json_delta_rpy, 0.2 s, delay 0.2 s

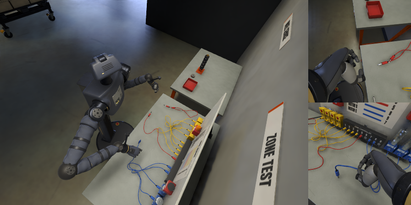R 374 -245 133, 4 40 -91, 99 -10 0, 0, tips 17 37 107, 19 51 108, 7 45 63, -11 43 56, -22 41 51. L 364 374 138, 44 -42 -79, -9 -90 43, 14, tips 17 -27 107, 17 -67 108, 6 -44 74, -10 -40 66, -21 -39 59. Base. Camera 482 -579 1311, -8 57 -82, 95 29 11

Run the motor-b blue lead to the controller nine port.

{"right": {"position": {"x": -3.8, "y": -15.4, "z": -25.9}, "rotation": {"roll": -1.7, "pitch": 0.3, "yaw": -1.5}}}
